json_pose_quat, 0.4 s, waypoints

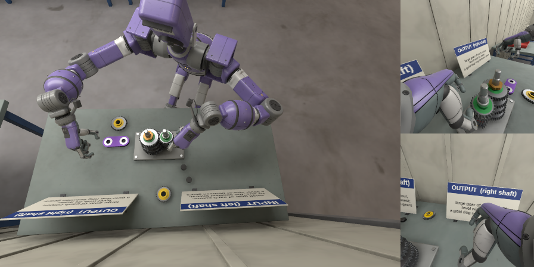R 642 -149 172, -12 47 -87, 97 26 0, 35, tips 15 12 111, 15 81 112, 6 44 74, -10 40 66. L 490 131 171, -5 -48 -88, -99 11 0, 26, tips 17 -18 107, 16 -76 108, 6 -44 68, -10 -42 60. Base. Camera 711 290 944, -35 -8 -93, -36 93 6
{"right": {"position": [0.642, -0.149, 0.172], "rotation": [0.198, -0.589, -0.768, -0.154], "gripper": 0.035, "thumb": [0.015, 0.012, 0.111], "index": [0.015, 0.081, 0.112], "middle": [0.006, 0.044, 0.074], "ring": [-0.010, 0.040, 0.066]}, "left": {"position": [0.490, 0.131, 0.171], "rotation": [0.186, 0.644, -0.723, 0.167], "gripper": 0.026, "thumb": [0.017, -0.018, 0.107], "index": [0.016, -0.076, 0.108], "middle": [0.006, -0.044, 0.068], "ring": [-0.010, -0.042, 0.060]}, "base": [0.000, 0.000, 0.000]}

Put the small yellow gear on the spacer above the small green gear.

{"left": {"position": [0.491, 0.139, 0.172], "rotation": [0.186, 0.644, -0.723, 0.166], "gripper": 0.027, "thumb": [0.016, -0.018, 0.106], "index": [0.016, -0.076, 0.107], "middle": [0.006, -0.044, 0.073], "ring": [-0.010, -0.041, 0.065]}}
